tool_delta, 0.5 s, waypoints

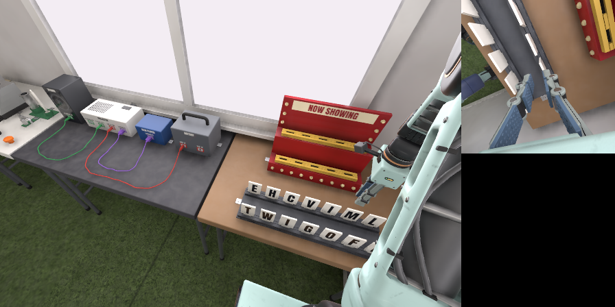R 416 571 339, 0 100 -1, 48 1 88, 20. Base. Camera 750, 0 74 68, 100 0 0

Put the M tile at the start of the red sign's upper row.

R480512558499500480500 B500500500
